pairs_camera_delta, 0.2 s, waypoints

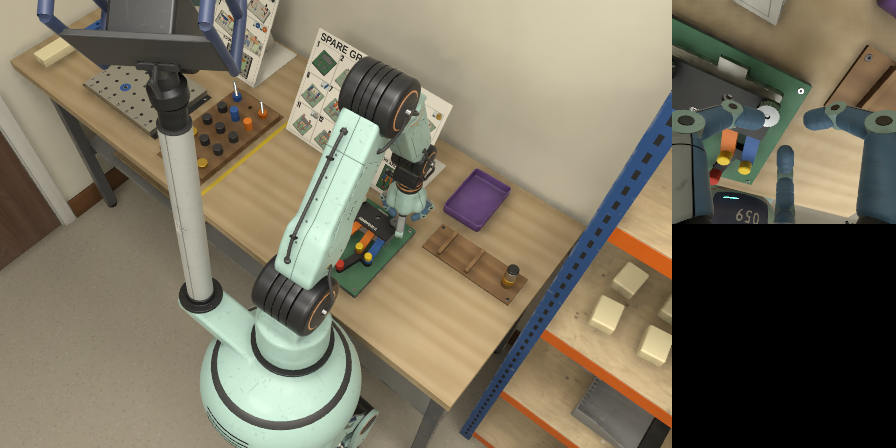R 161 -5 1508, -1 55 83, 71 59 -39, 40, tips 0 -28 132, 24 14 132, -23 15 132. Base. Camera 1322, 0 -55 -83

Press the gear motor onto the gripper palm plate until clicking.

position x=+39 y=+13 z=-19 rotation rx=+0.0 ry=-9.1 rz=-13.7 grip=+1 thumb thumb_x=+0 thumb_y=-1 thumb_z=+0 index index_x=+0 index_y=+0 index_z=+0 middle middle_x=-1 middle_y=+0 middle_z=+0
